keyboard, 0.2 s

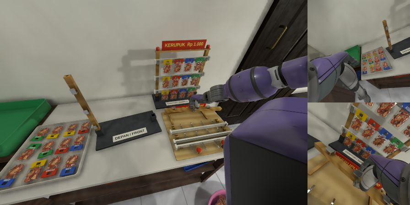R 255 464 490, -3 100 2, -22 -3 97, 14, tips 16 31 124, 20 61 125, 4 59 125, -13 57 121. L -426 136 -51, 0 100 0, 53 0 -85, 96, tips 15 12 123, 21 -106 124, 4 -106 125, -13 -107 122. Base. Head -32 40. Camera 1276, 0 64 77, 100 0 0

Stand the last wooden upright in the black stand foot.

R> a20 r23 s3 i4 e5 j6 x14
